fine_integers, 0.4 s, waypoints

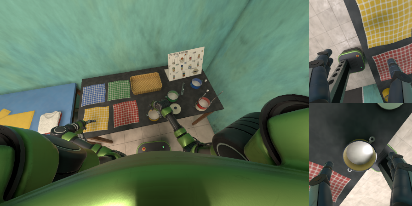R 438 -51 115, 0 -1 -100, -74 -67 0, 126, tips 0 -75 145, 12 74 147, -12 74 147. L 298 472 204, 0 0 -100, 94 -35 0, 126, tips 0 75 145, 12 -74 147, -12 -74 147. Base. Camera 93 -5 1002, 43 -5 -90, -11 -99 0
43753,-5138,11473,28657,-12719,70,12610,0,-7546,14527,1151,7369,14674,-1152,7370,14685,29838,47178,20376,25760,17963,-2,12610,0,7519,14543,1151,-7408,14653,-1151,-7409,14653,0,0,0

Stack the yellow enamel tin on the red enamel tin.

43173,-3607,7796,28718,-12755,36,12610,0,-7562,14530,1151,7360,14681,-1152,7361,14692,29839,47165,20382,25759,17962,16,12610,0,7519,14542,1151,-7410,14652,-1152,-7410,14652,-1,-2,2
